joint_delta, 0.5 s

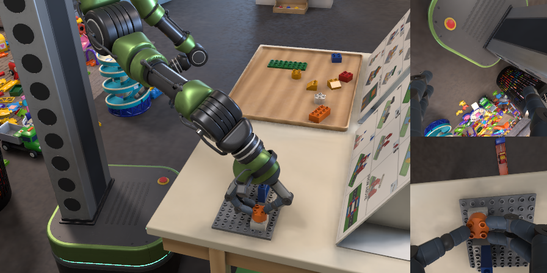R joints 42 28 54 28 -47 137, 565 -600 793, 5 -1 -100, -98 21 -5, 20, tips 0 -19 128, 12 17 130, -12 18 130. L joints 11 0 40 12 -108 18, 142 211 592, -50 -10 -86, -74 -47 48, 126, tips 0 75 145, 12 -74 147, -12 -74 147. Torso joints 670. Base. Camera 594 -1336 1478, -14 82 -56, 99 13 -6

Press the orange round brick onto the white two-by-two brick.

R500507458514528479485t500510496i500492496m500493497 L497500501503498503500 T499 B500500500
